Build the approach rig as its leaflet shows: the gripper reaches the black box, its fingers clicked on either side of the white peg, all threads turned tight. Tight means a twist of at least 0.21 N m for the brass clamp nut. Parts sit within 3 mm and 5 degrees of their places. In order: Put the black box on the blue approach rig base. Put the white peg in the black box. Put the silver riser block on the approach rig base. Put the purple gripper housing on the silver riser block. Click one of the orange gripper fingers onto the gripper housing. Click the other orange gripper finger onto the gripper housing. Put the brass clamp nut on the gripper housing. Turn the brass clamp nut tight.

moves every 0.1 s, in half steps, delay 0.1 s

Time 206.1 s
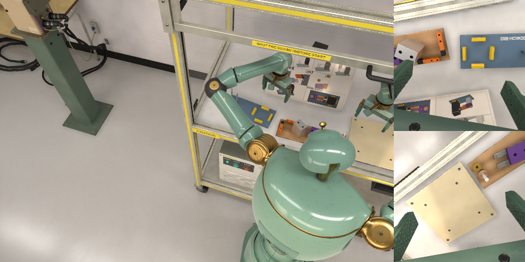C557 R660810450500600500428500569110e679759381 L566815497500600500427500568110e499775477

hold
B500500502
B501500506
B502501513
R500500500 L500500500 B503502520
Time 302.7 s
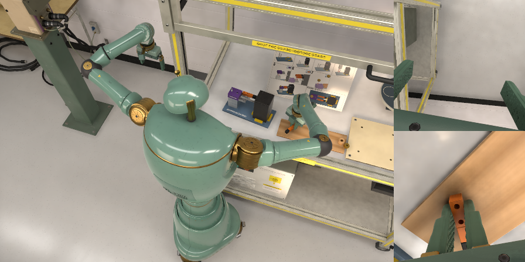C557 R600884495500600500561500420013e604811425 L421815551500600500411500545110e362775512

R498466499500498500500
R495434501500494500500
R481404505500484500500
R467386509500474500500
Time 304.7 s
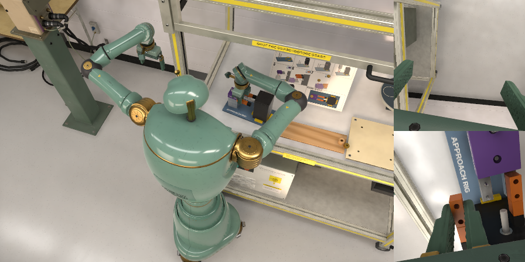C557 R530853517501600499549500587013e582791467 L421815551500600500411500545110e362775512

hold
hold
R516506524
R530510543
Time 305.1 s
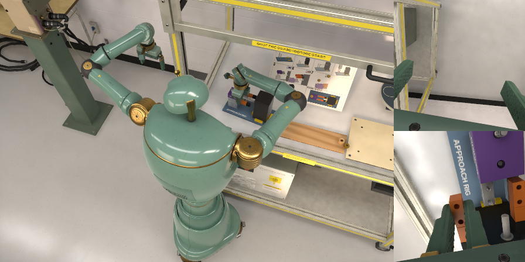C557 R531854518501600500548500588013e582792468 L421815551500600500411500545110e362775512

R528508540
R517504526
R509508512
R503512502
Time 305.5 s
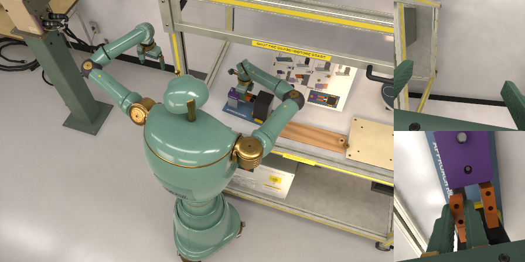C557 R536856525500600499548501587013e580792469 L421815551500600500410500545110e362776512

R500514500
R500512500
hold
R499502497
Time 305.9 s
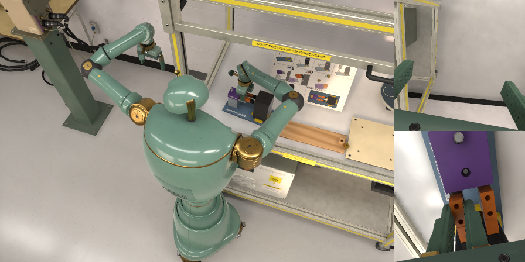C557 R536859525501600499548500588013e580794470 L421815551500600500410500545110e362776512

hold
hold
R500504500499500502500
R500510500
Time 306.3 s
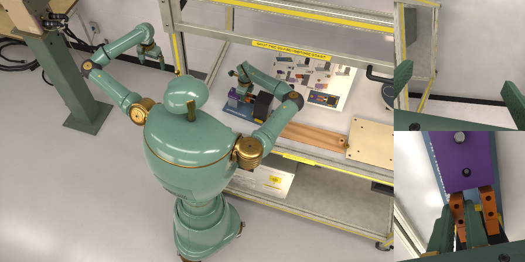C557 R536859525500600499548500588013e580794470 L421815551500600500411500545110e362775512

R499512497
R499516497
R501518498
R501520498
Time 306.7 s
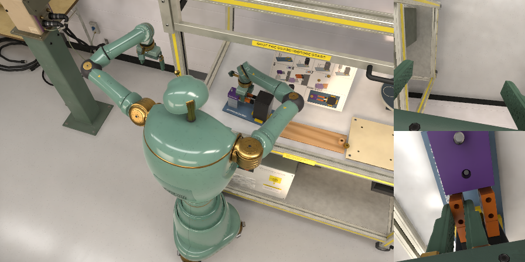C557 R536860525499600500548500588013e580795469 L421815551500600500411500545110e362775512

hold
R501516498
R501510498
R499502497
R499496497
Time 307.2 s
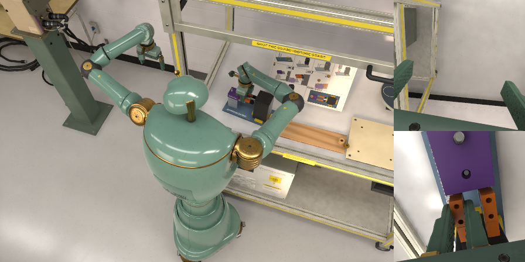C557 R536860525499600500548500588013e580796469 L421815551500600500411500545110e362776512

R499492497
hold
R501494498
hold
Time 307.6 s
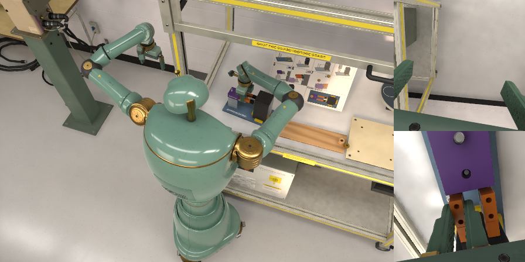C557 R536859525500600499549501587013e580795470 L421815551500600500410500545110e362776512

hold
R499498497500500500500
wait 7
R501498498500500500510
hold
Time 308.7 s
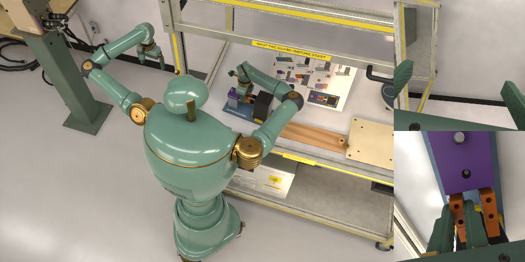C557 R536859525500600499549501587016e579795470 L421815551500600500411500545110e362775512

hold
R498500499
hold
hold
R500494500
